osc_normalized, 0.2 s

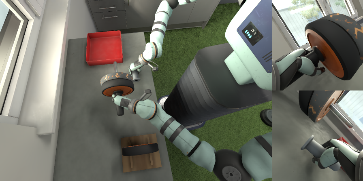R 434 -184 856, 1 5 -100, 100 -9 0, 0, tips 12 33 102, 17 46 103, 3 39 100. L 562 -30 931, 30 -46 -83, -85 26 -45, 0, tips 16 -29 105, 17 -35 76, 4 -26 65. Base. Camera 509 190 1521, -8 -38 -92, -97 23 -1

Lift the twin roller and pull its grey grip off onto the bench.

[0.000, 0.000, 0.000, 0.000, 0.000, 0.000, 1.00, 0.001, -0.017, 0.004, 0.002, 0.010, 0.004, -0.002, 0.011, 0.004, 0.000, 0.000, 0.000, 0.000, 0.000, 0.000, 0.99, 0.000, 0.000, 0.000, 0.000, 0.000, 0.000, 0.000, 0.000, 0.000, 0.000, 0.000, 0.000]
